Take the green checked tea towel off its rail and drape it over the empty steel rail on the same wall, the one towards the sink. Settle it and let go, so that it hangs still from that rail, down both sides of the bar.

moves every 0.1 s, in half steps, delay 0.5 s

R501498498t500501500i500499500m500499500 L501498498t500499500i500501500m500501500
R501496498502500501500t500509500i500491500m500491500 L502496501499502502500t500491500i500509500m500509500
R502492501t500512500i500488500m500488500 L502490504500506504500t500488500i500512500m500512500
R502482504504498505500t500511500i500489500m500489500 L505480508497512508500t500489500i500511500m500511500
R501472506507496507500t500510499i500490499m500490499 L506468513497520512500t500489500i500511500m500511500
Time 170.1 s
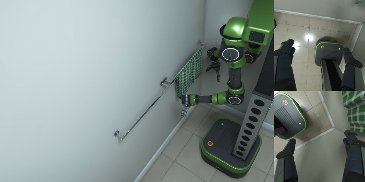C547 R609876612489599503453492588126t500425646i512574647m488574647e662788567 L539876525490599509560499580126t500575645i512426647m488426647e607786477

R502460508511494512500t500511500i500489500m500489500 L509456520494526517500t500489500i500511500m500511500
R500450512515492514500t500511500i500489500m500489500 L510448525493534522500t500489500i500511500m500511500
R500446514516492515500t500512500i500488500m500488500 L512442529491538525500t500489500i500511500m500511500
R499442516516492515500t500511500i500489500m500489500 L512440534493540526500t500489500i500511500m500511500
R499442516516492515500t500511500i500489500m500489500 L512440536493538526500t500489500i500511500m500511500
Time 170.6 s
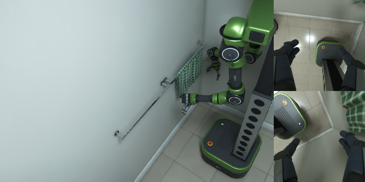C547 R609875613487599505453490588106t500438646i512561647m488561647e663788567 L540875526488599508564501577107t500563646i512439647m488439647e608786476

R497442519518492513500t500502500i500499500m500499500 L512442536491538525500t500489500i500511500m500511500
R497444519518492513500t500508499i500493499m500493499 L513442539491538525500t500492499i500506499m500506499
R498444522518492513500t500504500i500496500m500496500 L512442541493540526500t500497500i500503500m500503500
R498444522516492512500t500505500i500495500m500495500 L513442544493540526500t500492498i500506499m500506499
R497442524518492513500t500508499i500494500m500494500 L513444544493540526500t500484497i500513498m500513498
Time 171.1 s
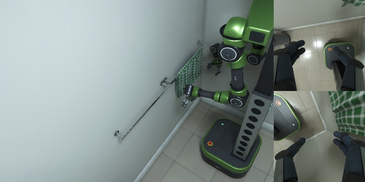C547 R609864616477596514450476583073t500454646i512544647m488544647e668787561 L541864532474596508579517559074t500546646i512455647m488455647e610785471

R497444524519492512500t500518496i500486498m500486498 L513444544493540526500t500501500i500501500m500501500
R496444526519492512500t500506499i500495499m500495499 L512446545493540526500t500506501
R495444527520492510500t500494501i500503500m500503500 L511446547495538527500
R492444528520492510500i500507501m500507501 L511446550495538527500
R491446530520490510500 L510448551495538527500
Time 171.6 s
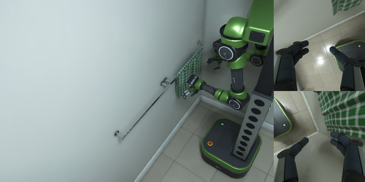C547 R608851621466591524448461576056t500463645i512536647m488536647e672786555 L543850541457590512588537531046t500531644i512468646m488468646e607784464

R491446532520490510500 L509448553495540527500
R489446536521490511500 L507450556495540527500
R486446536521492511500 L507450559495538527500
R483448541523492512500 L505450563496538528500
R481450545524492515500 L503454566496538528500
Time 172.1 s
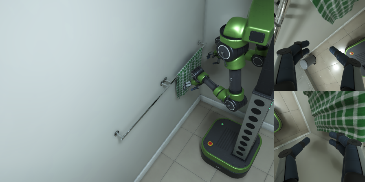C547 R606841627458585533448448568053t500465645i512534646m488534646e673785553 L545840550446582521584553507055t500537645i512465646m488465646e603785463

R475456551524490515500 L497458572498538529500
R468464553525490516500 L491464577498536529500
R463478555524492515500 L484476577497532527500
R462494549522492514500 L477490570499528523500
R465504540519494512500 L475502555500522519500
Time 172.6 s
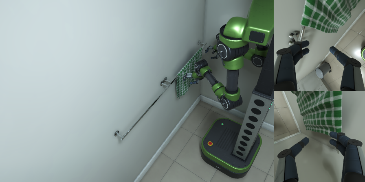C547 R603830635449575542448435555055t500463645i512535646m488535646e673785552 L546830563439571534571569483055t500537645i512465646m488465646e598786466

R474510526514496509500 L476508537501516513500
R484508514508498505500 L485508519
L493504507501504503500
hold
L501500498
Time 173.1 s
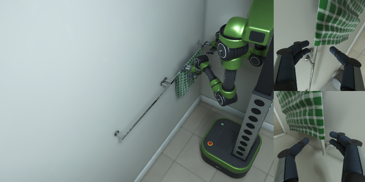C547 R596824646439562549453422540055t500463645i512535646m488535646e670786555 L542824579436560548550580467055t500537645i512465646m488465646e593787475

hold
hold
hold
hold
R502496497 L502498497
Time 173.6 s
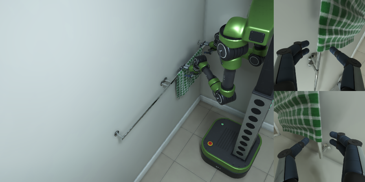C547 R593826649436558551455418536055t500463645i512535646m488535646e670786556 L540825583436557551545582464055t500537645i512465646m488465646e593788478

L503498495
hold
R502498497
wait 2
R500500500t500501500i500499500m500499500 L498500499t500499500i500501500m500501500
R494506506t500505500i500495500m500495500 L491506504t500495500i500505500m500505500
R487516513 L482516510
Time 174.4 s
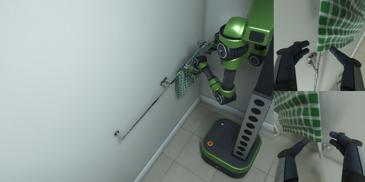C547 R593825648436558551455418536055t500463645i512535646m488535646e670786556 L540826582436557551545582464055t500537645i512465646m488465646e593788478

R478524519t500505500i500495500m500495500 L473524513t500495500i500505500m500505500
R475530524t500505500i500495500m500495500 L467530519t500495500i500505500m500505500
R475530524t500505500i500495500m500495500 L465530518t500495500i500505500m500505500
R476528523t500505500i500495500m500495500 L470528517t500495500i500505500m500505500
R483520515t500505500i500495500m500495500 L476520511t500495500i500505500m500505500
R489512510t500505500i500495500m500495500 L486512508t500495500i500505500m500505500
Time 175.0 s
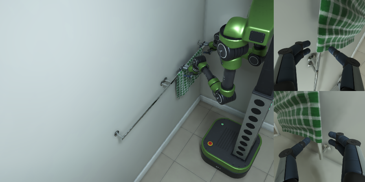C547 R591827650436558551455418536047t500467645i512532647m488532647e669787557 L538827583436557551545582464047t500533645i512469646m488469646e592788479

R495506504t500505500i500495500m500495500 Lt500496500i500505500m500505500
Rt500505500i500495500m500495500 L498502499t500495500i500505500m500505500
Rt500505500i500495500m500495500 Lt500496500i500505500m500505500
Rt500505500i500495500m500495500 Lt500496500i500505500m500505500
R502496497t500505500i500495500m500495500 L502498497t500496500i500505500m500505500
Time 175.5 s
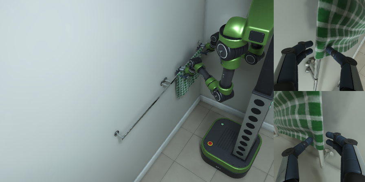C547 R586833655436558551455418536033t500474645i512525646m488525646e665787562 L532833587436557551545582464033t500526645i512476646m488476646e591788484

R505494496t500505500i500495500m500495500 L506496494t500496500i500505500m500505500
R507494493t500506500i500495500m500494500 L507494493t500495500i500505500m500505500
R507492493t500501499i500494499m500493499 L508494491t500495500i500506500m500506500
R508492491i500493499m500492499 L508494491t500499499i500507499m500507499
R508492491i500492499m500491499 L510492492t500499499i500508498m500509498
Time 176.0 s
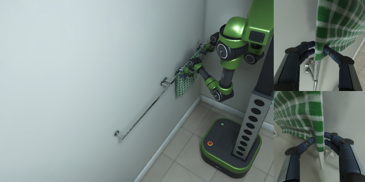C547 R586834655436558551455418536021t500481646i512518647m488519647e665788563 L531833587436557551545582464020t500520645i512482647m488482647e590788485

R511494490i500492499m500491498 L510492492t500495499i500505498m500506498
R511494490i500491499m500495498 L511494490t500491498i500508497m500509497
R511496490t500503499i500494497m500493497 L510494492t500487496i500510496m500511496
R511496490500500500500t500507498i500491496m500490496 L509494494t500486495i500511496m500512495
R510498492t500510497i500489495m500488496 L506496494m500512495
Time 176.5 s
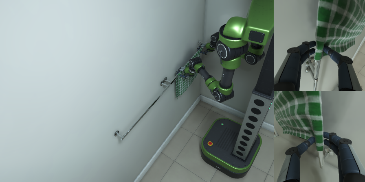C547 R587832654436558551455418536019t500480646i512516648m488517648e665787562 L532832586436557551545582464019t500519646i512484648m488483649e591788484

R506498494t500510497i500489496m500488496 L503498495i500508497
R505498496t500507497 L503498495
R505498496t500505498i500493497m500492497 L505498496i500508497m500506498
R506498494 L505496496
R506498494 L506496494
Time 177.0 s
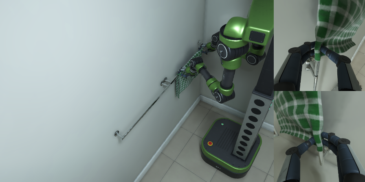C547 R589831653436557551455418536010t500484645i512512647m488512647e666787561 L534831585436557551545582464002t500509643i512489646m488490646e591788482

R506498494 L506496494
R506496494i500496499 L506496494t500495498
Rm500494498 L505496496
R505494496 L505494496
R506494494 L506494494
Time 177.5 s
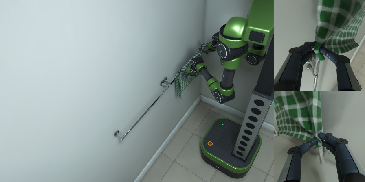C547 R590830652436557551455418536000t500490643i512505644m488506645e667787559 L535830584436557551545582464000t500508643i512490646m488493645e592788481

R507492493t500505498i500495498m500495498 L507492493
R510490492m500495498 L508490491
R511490490 L511490490
hold
R506494494
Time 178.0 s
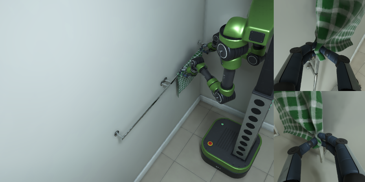C547 R590830652436557551455418536000t500490643i512504645m488505645e668787559 L535830584436557551545582464000t500508643i512493645m488494645e592788480

L502498497
R501498498
hold
hold
hold
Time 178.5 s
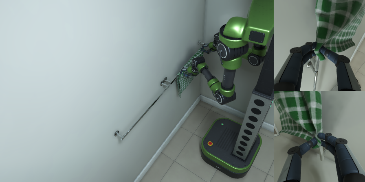C547 R592828650436557551455418536000t500490643i512504645m488504645e669787557 L537828582436557551545582464000t500508643i512493645m488493645e593788479

hold
hold
hold
hold
hold
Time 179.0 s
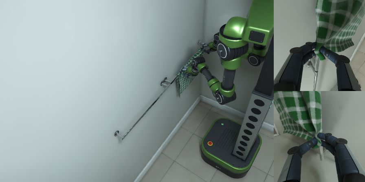C547 R592828650436557551455418536000t500490643i512504645m488504645e669787557 L537828582436557551545582464000t500508643i512493645m488493645e593788479

hold
hold
hold
hold
hold
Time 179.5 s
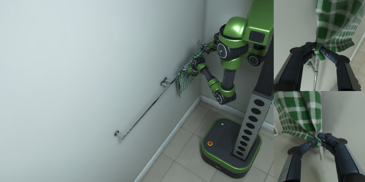C547 R592828650436557551455418536000t500490643i512504645m488504645e669787557 L537828582436557551545582464000t500508643i512493645m488493645e593788479

hold
hold
hold
hold
hold
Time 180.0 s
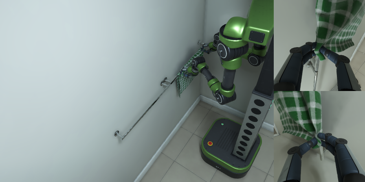C547 R592828650436557551455418536000t500490643i512504645m488504645e669787557 L537828582436557551545582464000t500508643i512493645m488493645e593788479

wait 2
R501488498502500504500 L501486498502500504500
R501472498504500505500t500510496i500492496m500491496 L501472498505500508500t500490496i500509497m500509497
R501444498510500511500t500514493i500488494m500488494 L501444498509500513500t500486493i500512495m500512495
R497416501514502516500t500515493m500487494 L500418500514500516500
R493390503519502522500 L493390503518500521500t500486492i500512494m500513494
R487374509523502527500 L489372507522500526500
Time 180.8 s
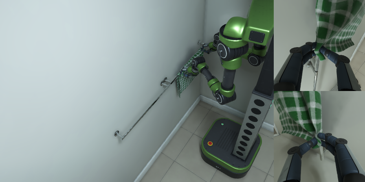C547 R592828650436557551455418536000t500490643i512504645m488504645e669787557 L537828582436557551545582464000t500508643i512493645m488493645e593788479

R484366511527500529500 L484362511524498529500
R480362516527500532500 L481360514525498532500
R478360517527500532500 L478360517525498532500
R477360518527500532500 L478360517523500531500i500512495
R476360516526500530500 L477360514524500529500
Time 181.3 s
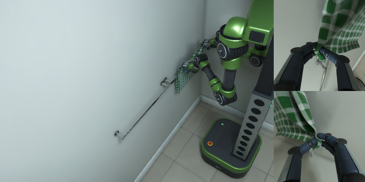C547 R591811651431544557466410527000t500491643i512503644m488504645e671786554 L536811583430544556534590472000t500507643i512495645m488494645e593787476

R476362511526500530500 L476358511522498528500
R476362504524500529500 L476360504521498527500
R473362495522500528500 L471362493520498525500
R459372474521498527500 L460374470520500525500
R447388450520498525500 L444390446518498523500
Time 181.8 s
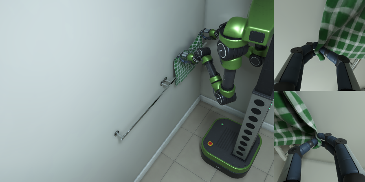C547 R586785655424520563484402512000t500491643i512503644m488504645e671786554 L532784587423521561516598487000t500507643i512495645m488494645e593788477

R431416426518498523500 L430418420517498522500
R421442405516498520500 L417446403516498520500
R412466392512498515500 L412470392514498519500
R411482387510498511500 L409484386514498516500
R409492386506498509500 L409492386510500514500
